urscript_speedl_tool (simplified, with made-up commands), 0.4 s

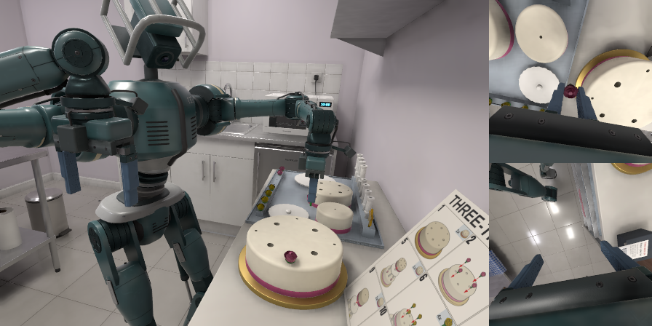R -228 185 405, 0 100 0, 95 0 -33, 110. L 201 310 693, 0 100 1, -28 1 -96, 24. Base. Camera 438, 1 30 95, 100 -4 0

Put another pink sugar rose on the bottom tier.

right: speedl(in_tool([0.000, 0.000, 0.000, 0.00, 0.00, 0.00]), a=5)
right: rq_move(0)
left: speedl(in_tool([0.090, 0.215, -0.025, -0.01, 0.00, -0.03]), a=5)
left: rq_move(214)
set_base([0.000, 0.000, 0.000])
